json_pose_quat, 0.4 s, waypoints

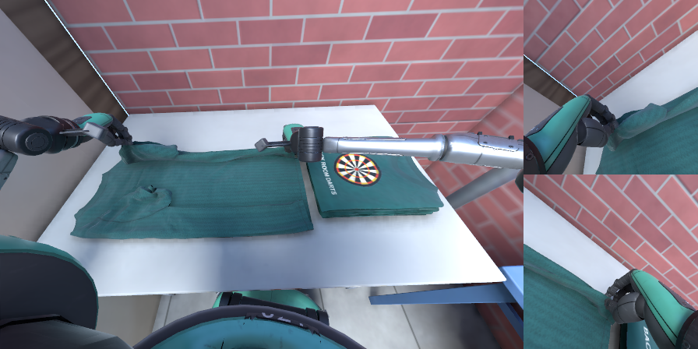R 565 12 858, 25 5 -97, 95 19 26, 0, tips 18 48 121, 22 60 126, 3 53 124, -13 49 122, -27 52 109. L 434 467 940, 25 7 -97, -93 -24 -26, 0, tips 15 -53 119, 22 -53 124, 4 -57 125, -12 -52 122, -27 -54 109. Base. Head 10 45. Camera 139 14 1273, 59 12 -80, 17 -98 -2
{"right": {"position": [0.565, 0.012, 0.858], "rotation": [0.081, 0.628, 0.768, 0.100], "gripper": 0.000, "thumb": [0.018, 0.048, 0.121], "index": [0.022, 0.060, 0.126], "middle": [0.003, 0.053, 0.124], "ring": [-0.013, 0.049, 0.122], "little": [-0.027, 0.052, 0.109]}, "left": {"position": [0.434, 0.467, 0.940], "rotation": [0.105, -0.784, 0.607, -0.080], "gripper": 0.000, "thumb": [0.015, -0.053, 0.119], "index": [0.022, -0.053, 0.124], "middle": [0.004, -0.057, 0.125], "ring": [-0.012, -0.052, 0.122], "little": [-0.027, -0.054, 0.109]}, "base": [0.000, 0.000, 0.000], "head": [0.175, 0.784]}

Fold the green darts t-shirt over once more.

{"right": {"position": [0.557, 0.009, 0.852], "rotation": [0.096, 0.626, 0.765, 0.117], "thumb": [0.022, 0.079, 0.100], "index": [0.019, 0.031, 0.112], "middle": [0.005, 0.043, 0.119]}, "left": {"position": [0.398, 0.459, 0.915], "rotation": [0.121, -0.791, 0.593, -0.093], "thumb": [0.021, -0.078, 0.101], "index": [0.019, -0.034, 0.114], "middle": [0.005, -0.045, 0.119], "ring": [-0.012, -0.053, 0.121]}}
